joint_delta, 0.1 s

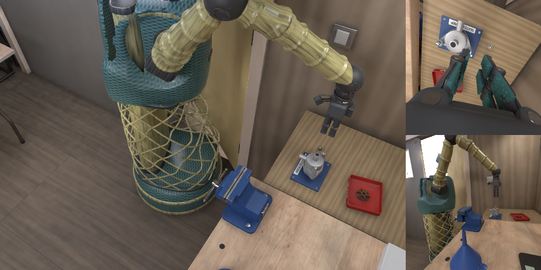R joints 152 23 8 106 -31 -51 33, 711 -326 209, 0 0 -100, 29 96 0, 24. Torso joints 613. Base. Camera 468 -1265 1199, -15 62 -77, 97 23 0

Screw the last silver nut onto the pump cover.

R469518562504444496367500 T499 B500500500
